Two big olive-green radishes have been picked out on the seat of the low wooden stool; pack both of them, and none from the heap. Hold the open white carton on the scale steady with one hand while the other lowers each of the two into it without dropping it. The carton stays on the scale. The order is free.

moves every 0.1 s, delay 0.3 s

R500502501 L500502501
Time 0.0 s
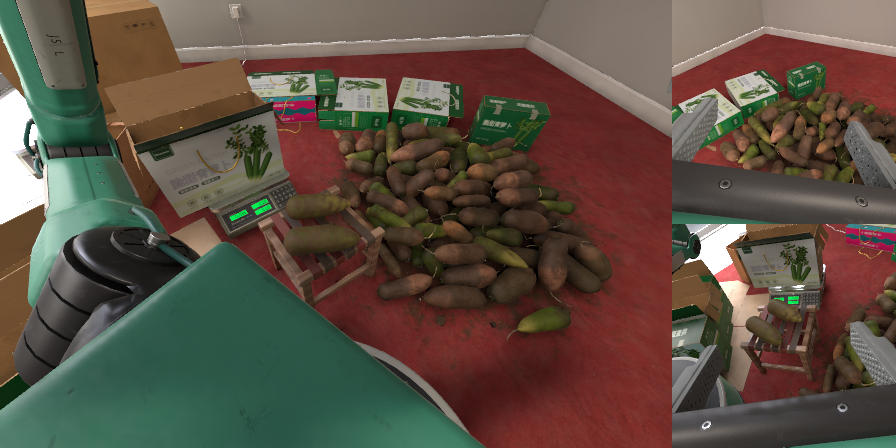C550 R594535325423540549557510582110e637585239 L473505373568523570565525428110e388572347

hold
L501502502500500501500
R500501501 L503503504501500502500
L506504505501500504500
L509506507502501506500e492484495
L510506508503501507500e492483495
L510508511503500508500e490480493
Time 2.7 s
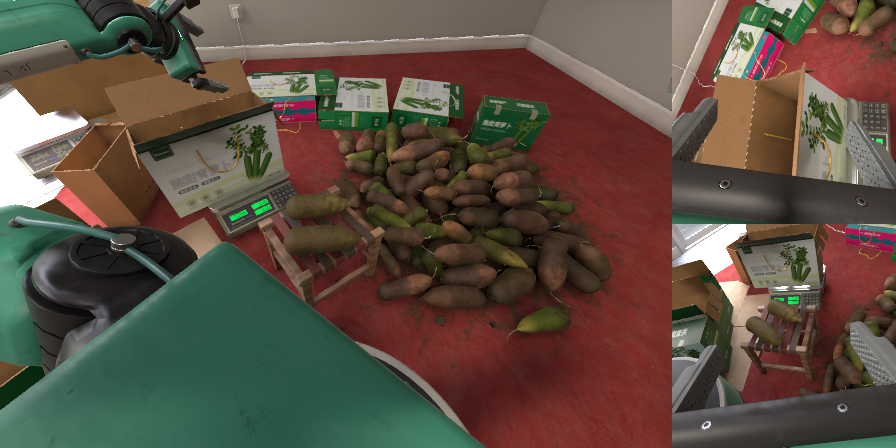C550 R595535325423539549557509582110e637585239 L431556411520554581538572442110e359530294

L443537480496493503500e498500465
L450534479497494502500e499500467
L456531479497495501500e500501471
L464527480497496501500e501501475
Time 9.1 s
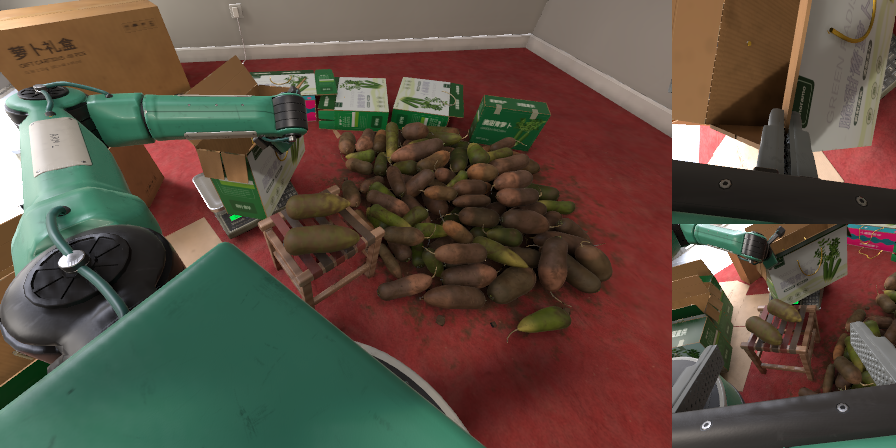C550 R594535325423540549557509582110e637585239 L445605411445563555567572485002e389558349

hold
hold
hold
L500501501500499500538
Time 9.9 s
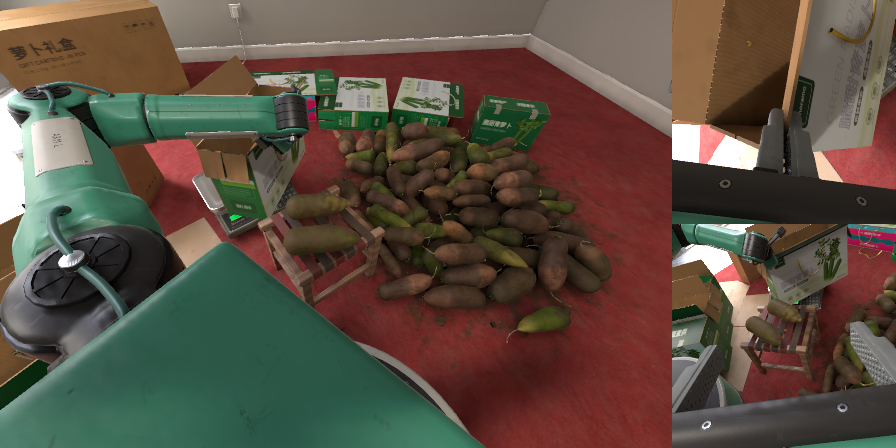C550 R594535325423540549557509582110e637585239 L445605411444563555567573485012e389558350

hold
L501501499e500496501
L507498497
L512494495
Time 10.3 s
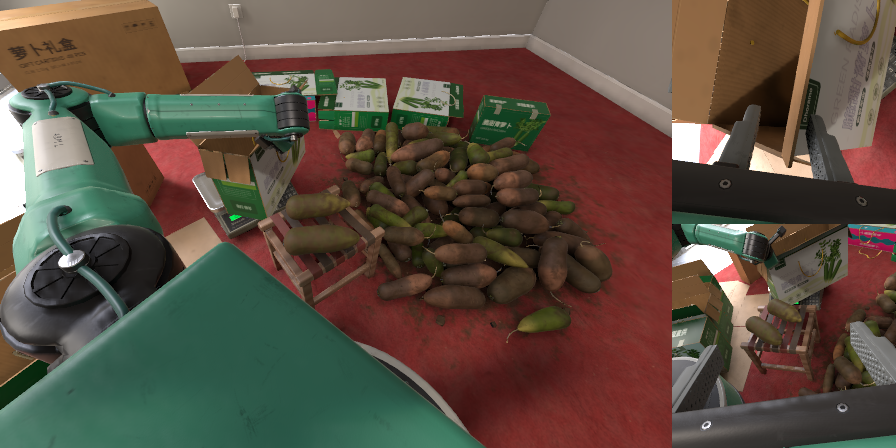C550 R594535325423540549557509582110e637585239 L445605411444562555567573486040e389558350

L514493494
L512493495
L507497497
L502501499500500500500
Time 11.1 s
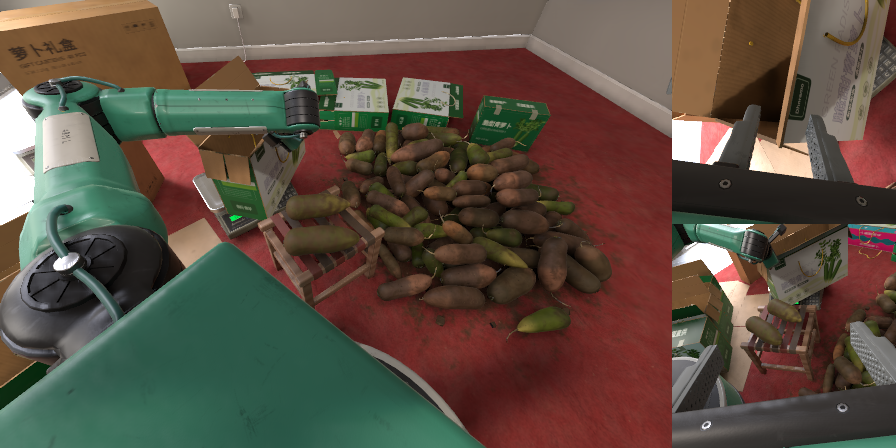C550 R594535325423540549557509582110e637585239 L451602408444562555567573486040e393558353

L505511500500502500500
L506514500
L507514500499501500500
L507513499
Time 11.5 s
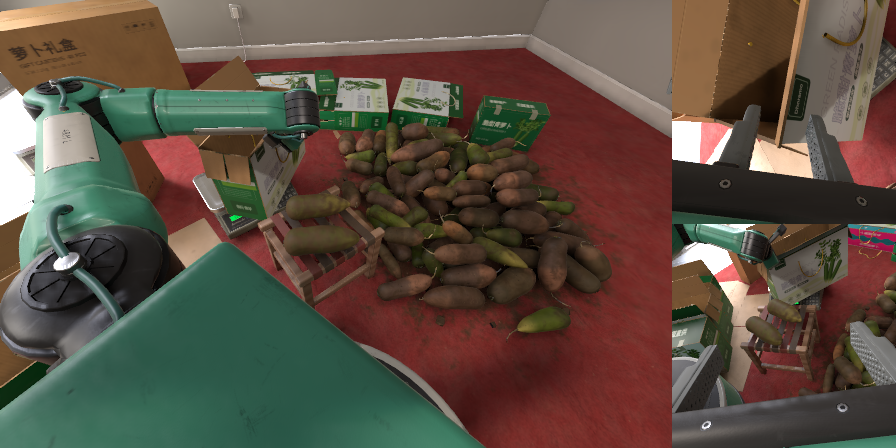C550 R594535325423540549557509582110e637585239 L451602408445562556567573486040e393558353

L507512499500501500500
L506511499
L505510500
L503509500
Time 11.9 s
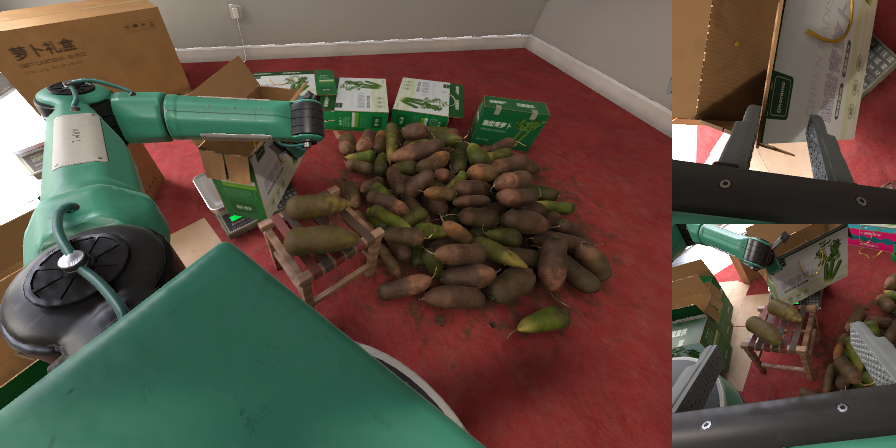C550 R594535325423540549557509582110e637585239 L454607407446562556567573484040e395559355

L501507500
hold
hold
L500502501
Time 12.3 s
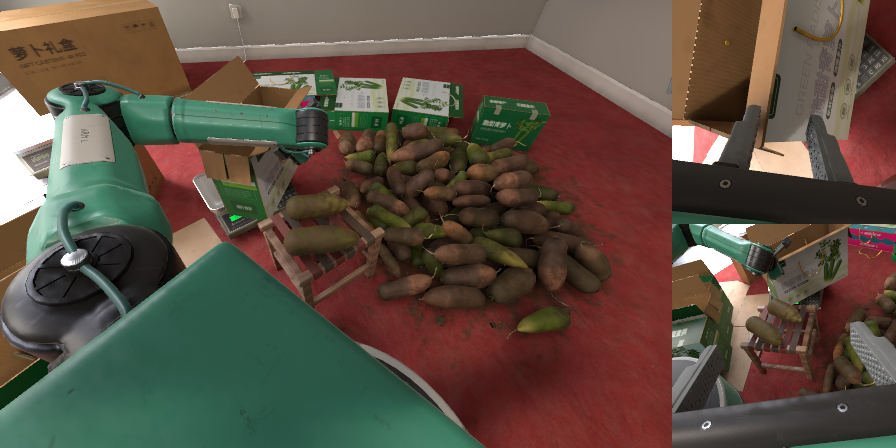C550 R594535325423540549557509582110e637585239 L456611407446562557567573484040e397560356

hold
R500502501500500500460 L501501500
R500502501500500500460 L503493497500500498500
R498502502499500500460 L506483495499500495500
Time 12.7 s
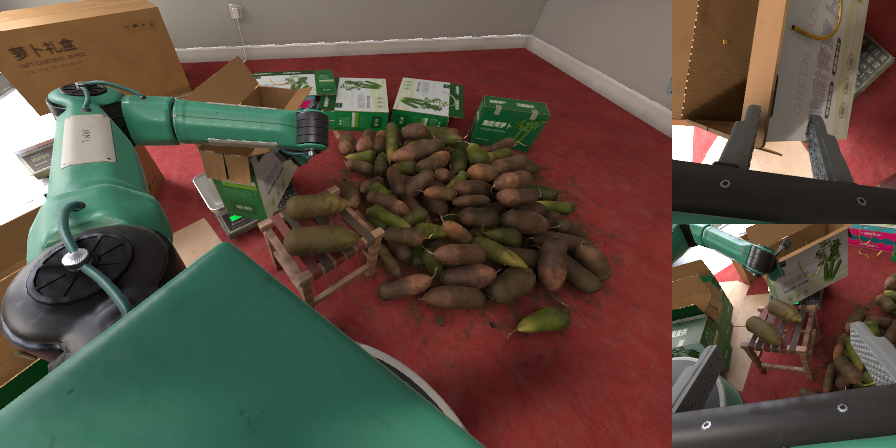C550 R594535325423540549557509582110e637585239 L456611407446562557567573484040e397560356

R491505504498501502468 L507473492499500492500
R483510507496503504500 L504468490499500490500
R475516511495504506500 L492467490498500486500
R469519513494505508500 L477472492498500483500
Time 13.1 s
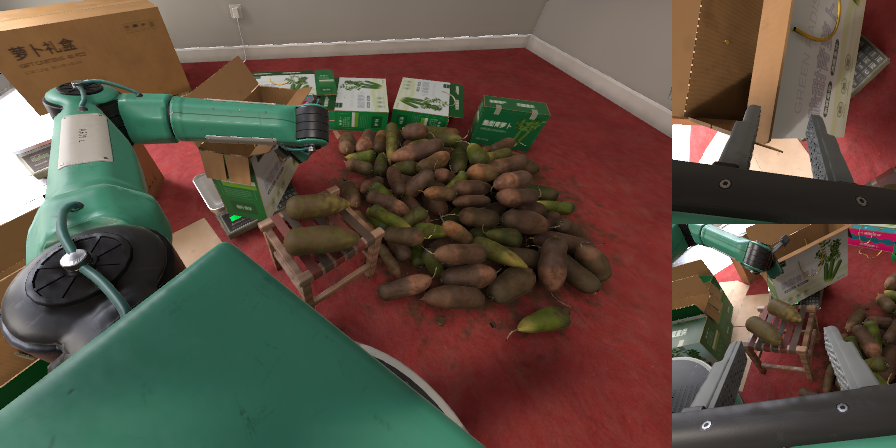C550 R594536325423540549557510582060e637585239 L458607406448564557569570484040e397559356

R462523516492506509500 L466478495498500482500
R459524517491506510500 L462483497498500482500
R457526518490506510500e493512504 L459485498498501481500e457508447
R458526518491507510500e484521510 L459485497498501481500
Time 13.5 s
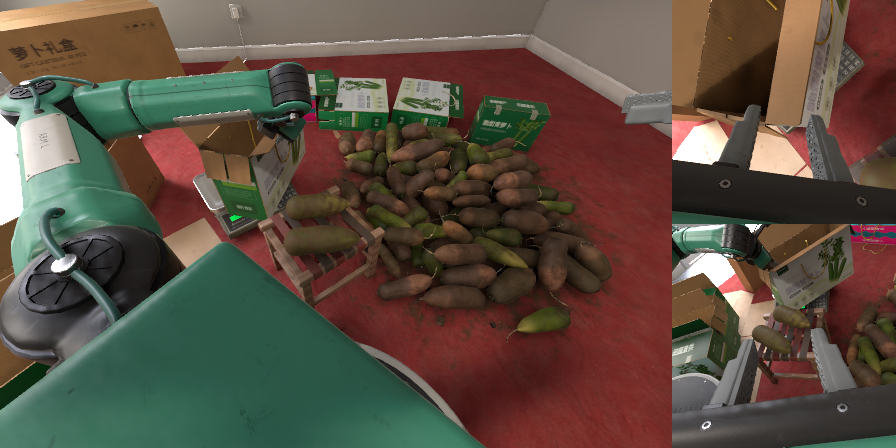C550 R584541329422537551560521577046e635591240 L455593402462574555582555482040e386556347

R458525518491507511500 L459485498498500481500
R458525518491507511500 L459486499498500482500
R459525517491507510500 L458488501498501482500
R458526517491506510500 L458490504498501482500
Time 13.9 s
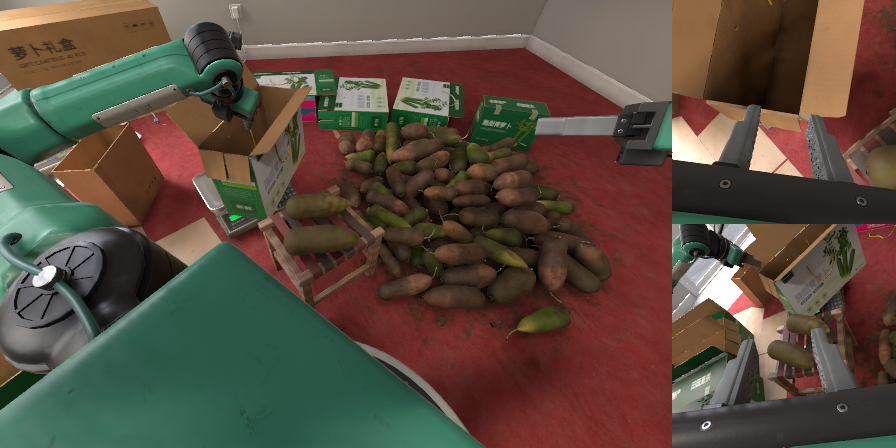C550 R569550335422533553563537569046e629598243 L440586400482582554592533481040e368559325

R458526518491506511500 L457494508498500482500e491517470
R458526518491507511500 L456496512498500481500e494517476
R458526518490507510500 L455500515498500481500e497516483
R458525517491507510500e470519512 L455501517498500482500e499513491
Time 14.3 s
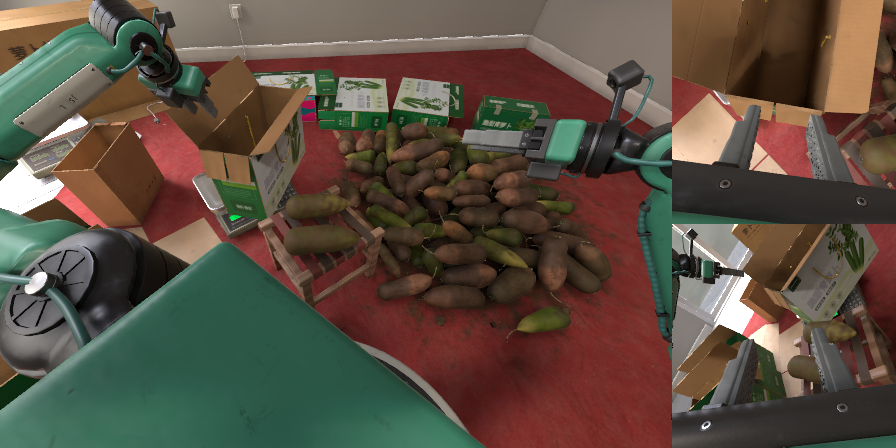C550 R548561343423528557561558554046e621607248 L420578400509586551598502479040e359564306

R459526517491507510500e467521511 L455503519498500482500e501511498
R459527518491507510500 L456504520498501482500e502507503
R459526519491506510500 L466509520499500485500e503505508
R459527520491506510500 L479514520499500489500e504504511
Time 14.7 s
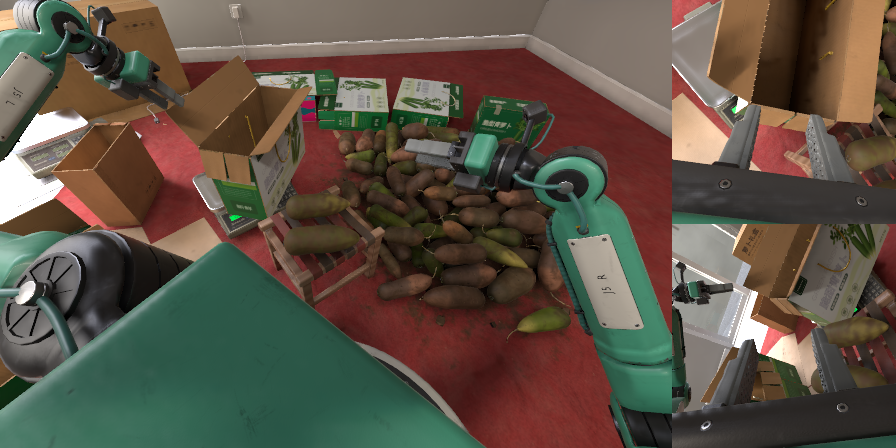C550 R530571350424524561555573540046e609615254 L401577405532581549595475480040e358571299

R461527522491506509500 L494515517499500494500
R462527524492506509500 L503515512
R463528527493506508500 L505511506
R465528529494505507500 L502505502500500500500
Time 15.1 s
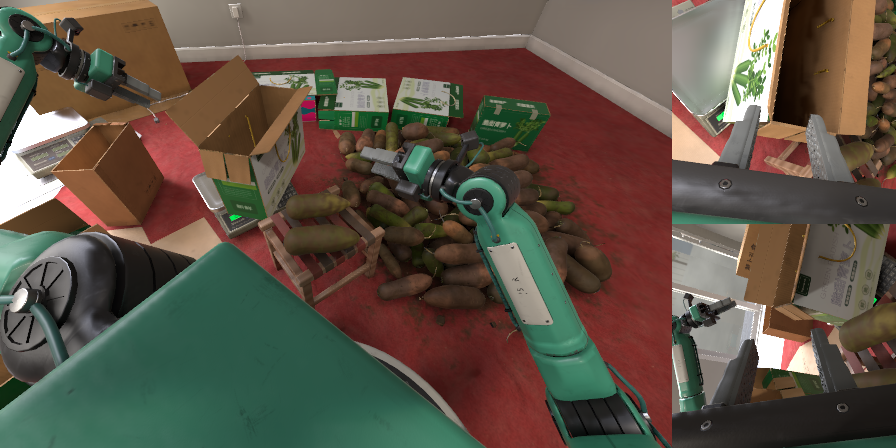C550 R512582358427521565546585524046e593623258 L386580413550573547586453480040e359574302

R466527530494504507500
R468526531494504506500e478492515
R472524529495504505500e494483519
R479520526496504504500e500480519
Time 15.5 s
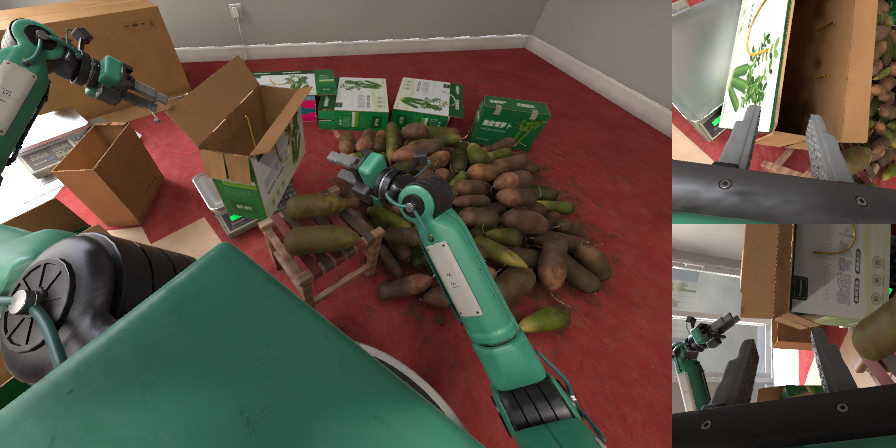C550 R496593369429520568537592511046e575628262 L387583416552572546585452480040e360573303

R484516520497503503500e501482516
R489512514498502502500e502485513
R495507508
hold
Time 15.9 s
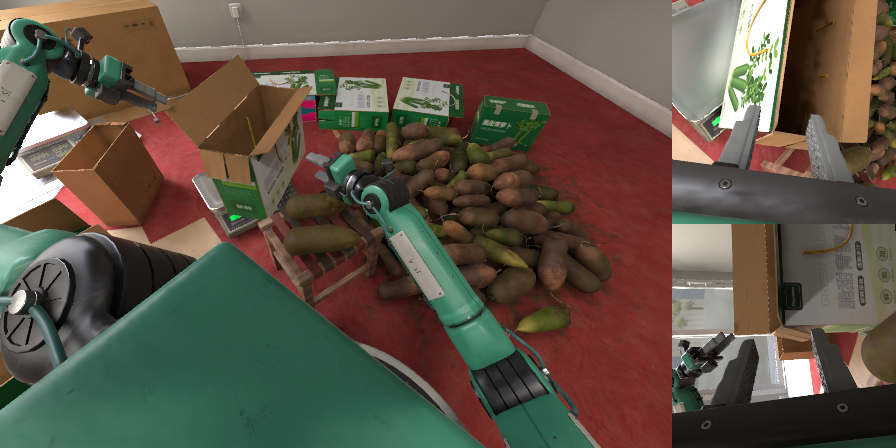C550 R483602381432519570529596502046e569623269 L387583416552572546585452480040e360573303

hold
hold
hold
hold
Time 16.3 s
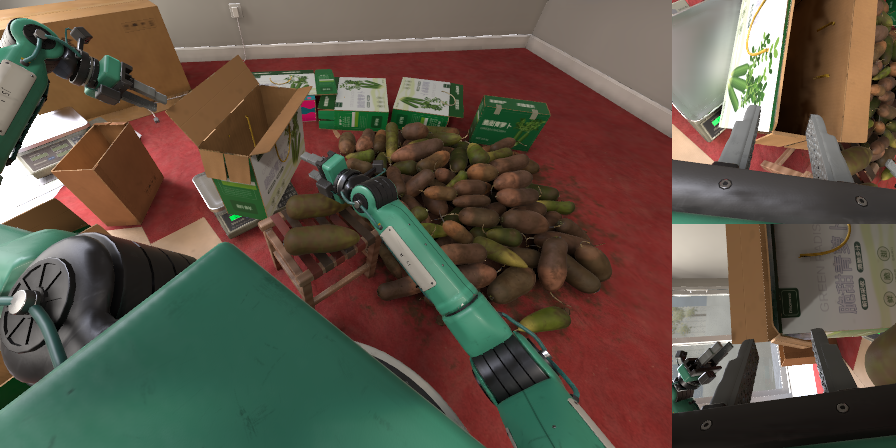C550 R480604384432519571528596500046e569619272 L387583416552572546585452480040e360573303

R500503501
R500504502
hold
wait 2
L503507504
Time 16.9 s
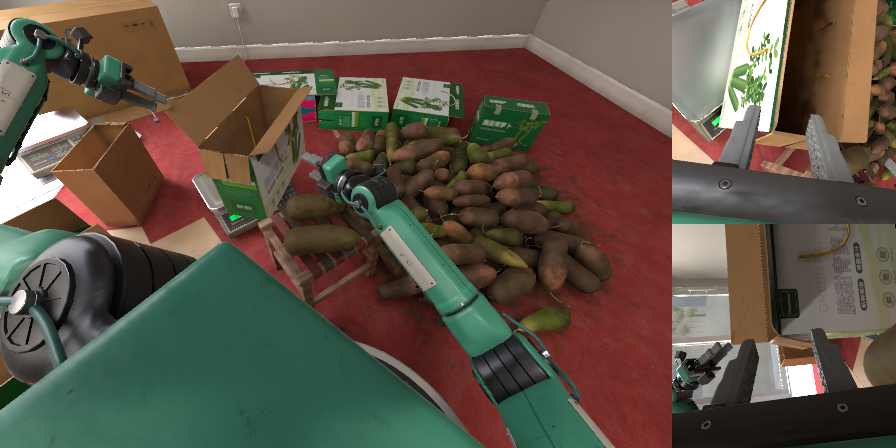C550 R480605385433519571528596500046e569619272 L387583416552572546585452480040e360573303

L507512508
L511517511
L513520513
L512521514501499500500
L511520513
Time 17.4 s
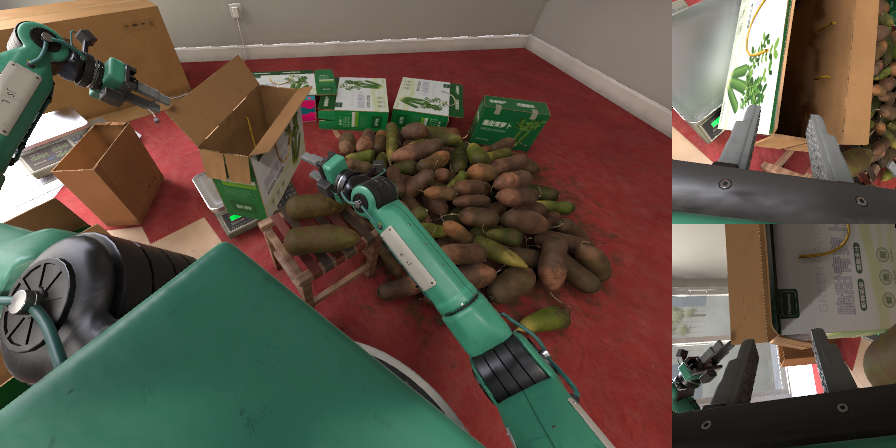C550 R480605385433519571528596500046e569619272 L389585418552572546585452480040e360573304

L510516510e503503507
L507512507e502502505
L503507504e501501503
hold
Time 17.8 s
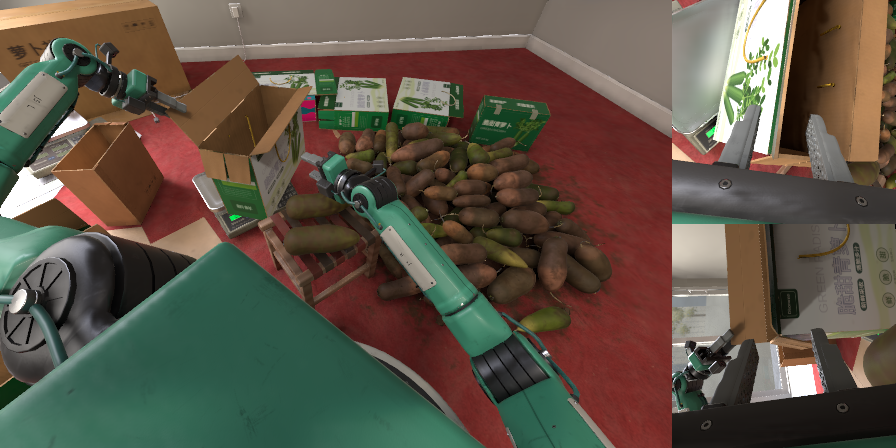C550 R480605385433519571528596500046e569619272 L394593423551572547585452480040e361572307

hold
hold
L500503500500500500460
hold
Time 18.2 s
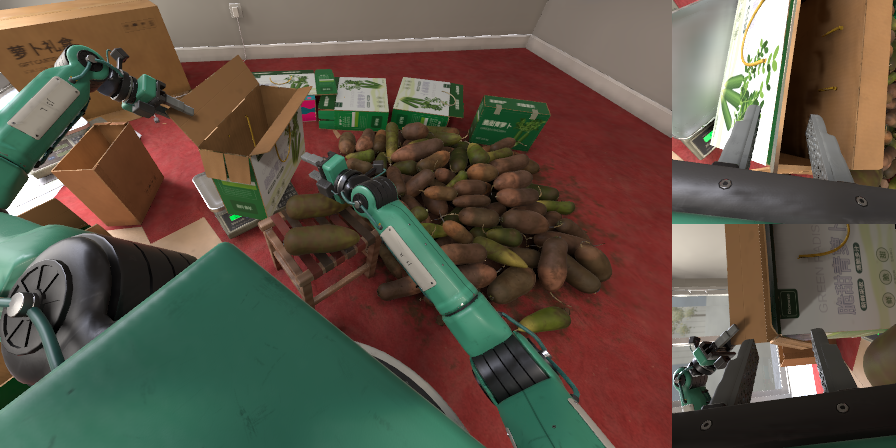C550 R480605385432519571528596500046e569619272 L396595425551572547585452480040e361573308

hold
L500502501
hold
hold
L502502497500499499500
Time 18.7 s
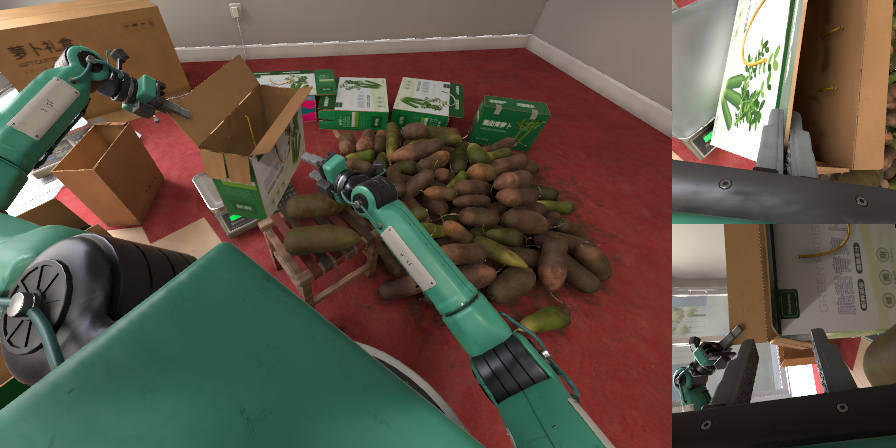C550 R480605385433519571528596500046e569619272 L396596425551572547585452480002e361573308

L505501492500498499500
R500502500 L508501487499497500500
L511501484499496500500
L512501481499495499500
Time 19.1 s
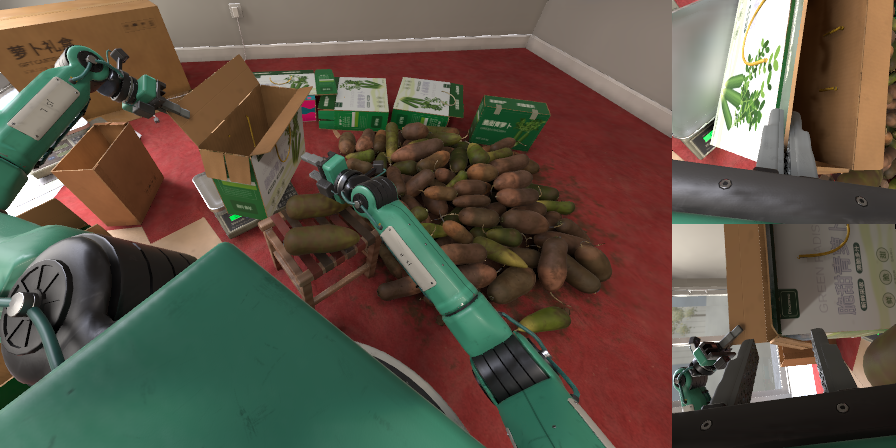C550 R480605385433519571528596500046e569619272 L396595424551572548586452481002e361573307

L514501480499495499500
L515501480499495499500e496505481
L515502479499495500500e497507482
L515502479499495500500e497503483
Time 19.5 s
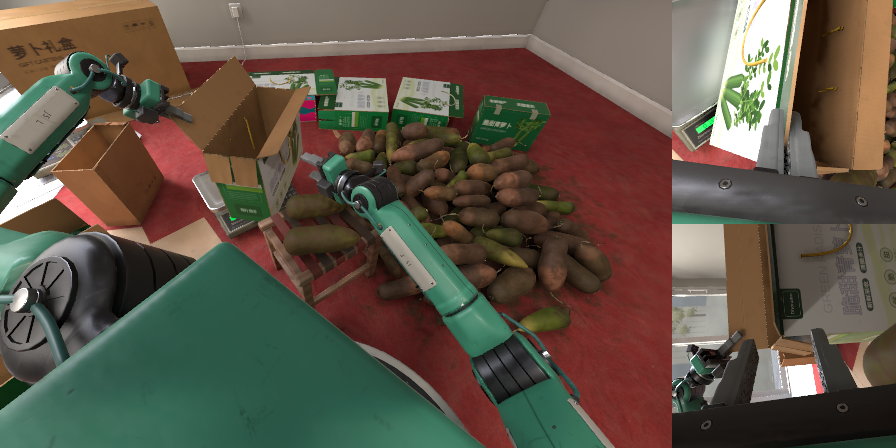C550 R480605384432519571528596500046e570619272 L400595418547572552587452488002e359574300

L515502480499495499500e497500484
L513503483499496499500e497500485
L511503486499497499500e498500489
L509502489498498499500e499501493
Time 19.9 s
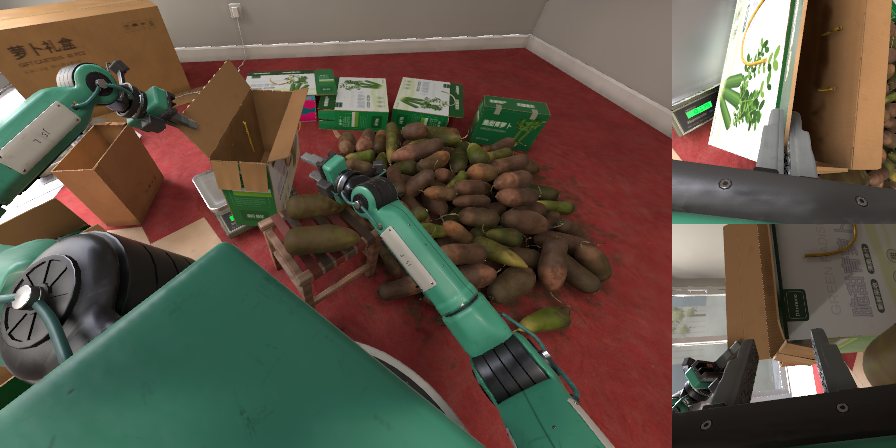C550 R480605384432519571528596500046e569619272 L407595409542572556588452496002e357576292

L507501492498499500500
L504502496
hold
L500503500
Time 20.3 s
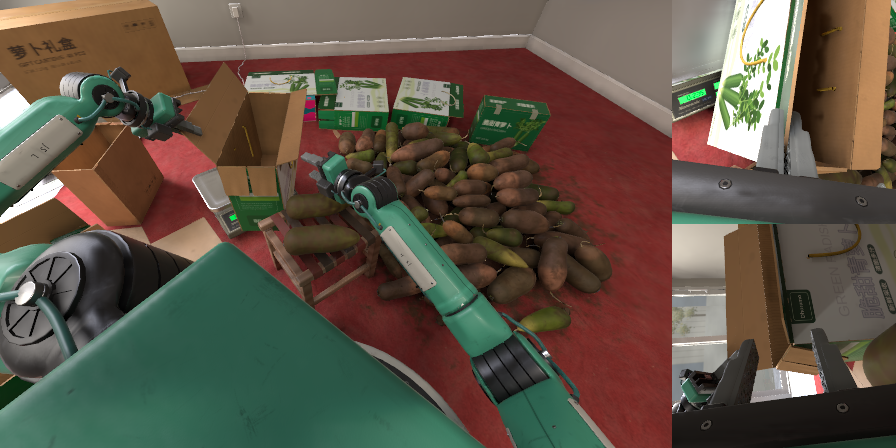C550 R480605384432519571528596500046e569619272 L411595402539571559587451502002e356576287

hold
hold
hold
hold
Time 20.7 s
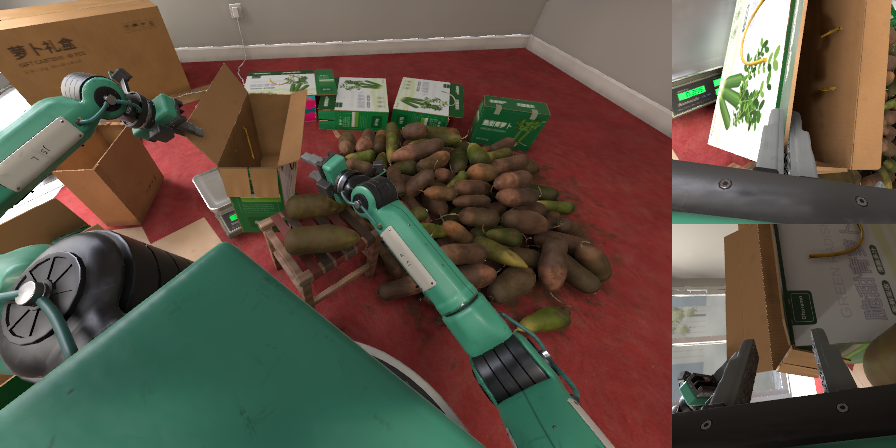C550 R480605384432519571528596500046e569619272 L412595401538572559587452503002e356576286

hold
Re509492504
R500501501e520480510
Re526472513
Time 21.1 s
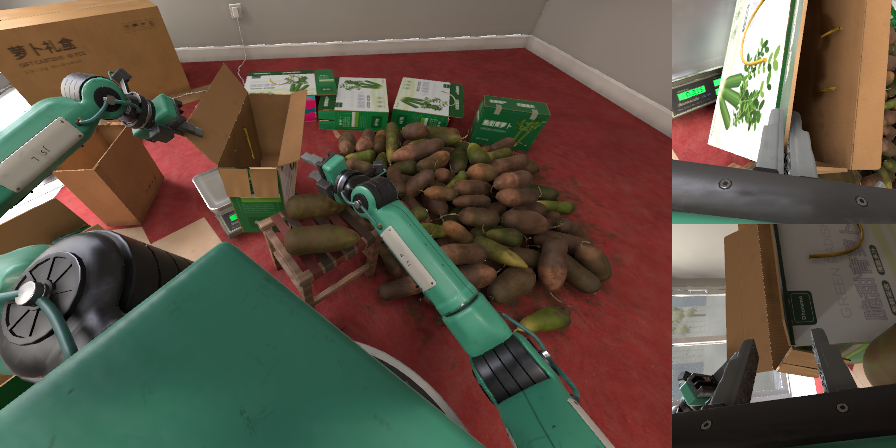C550 R480605384432519571528596500046e569619272 L412595401538571559587451503002e356576286

Re525469514
R500502501e522469513
Re518469512
R500501501e515471510
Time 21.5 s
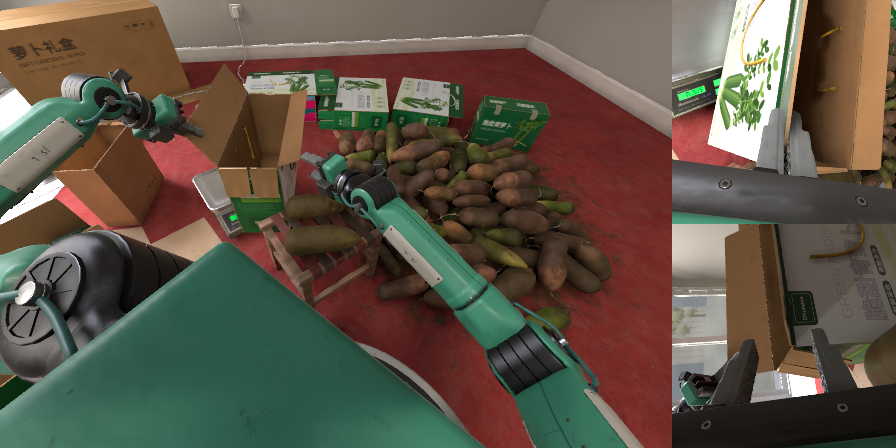C550 R480605385433519571528596500046e576612275 L412595401538571559587451503002e356576286

Re511474509
Re509475508
Re507477507
R499501501e504481506
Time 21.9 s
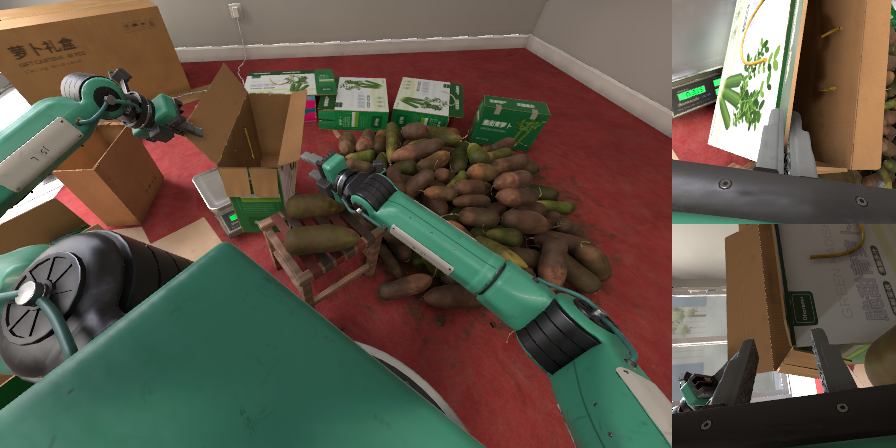C550 R480605385433519571528596500046e584600280 L412595401538571559587451503002e356576286

R497502503500500501500e499490504 L500503498
R494503506 L500502495
R492504509500501501500 L500502496
R490504511500501501500 L501502499499500500500
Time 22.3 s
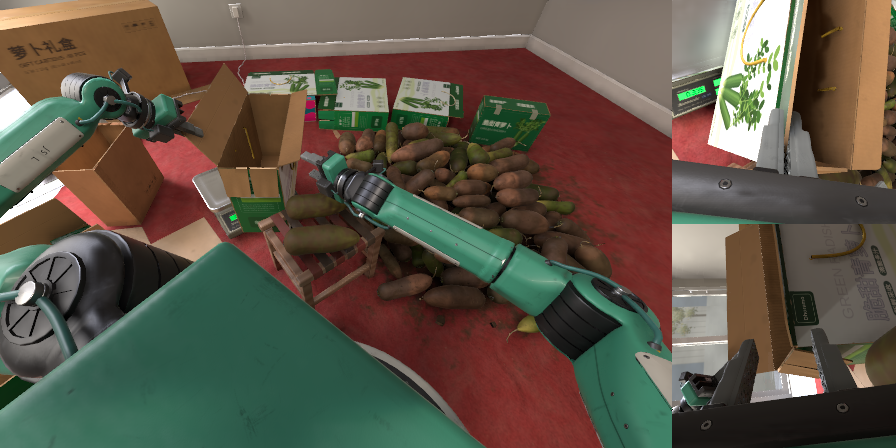C550 R481605385433520571528596500046e586591283 L412595401538571559587451503002e356576286

R488505514500501502500
R488505515500502502500
R488506514500502502500
R490505512
